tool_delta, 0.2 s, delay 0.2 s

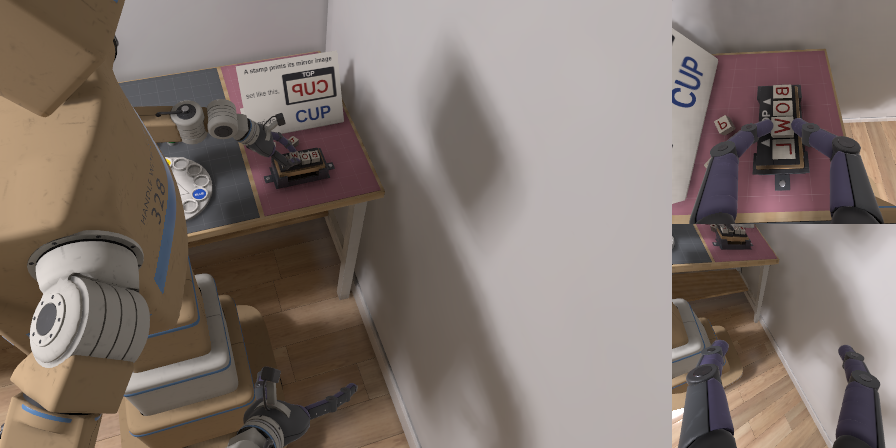R 4 832 244, 37 64 67, 93 -27 -25, 126, tips 0 -74 146, 0 74 147. L -46 1008 872, 66 72 21, 30 0 -95, 19, tips 0 16 145, 0 -19 146. Base. Camera 1090, 5 83 55, 100 -6 0

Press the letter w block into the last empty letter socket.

R500500500 L496500505500500500485t500472484i500542475 B500500500
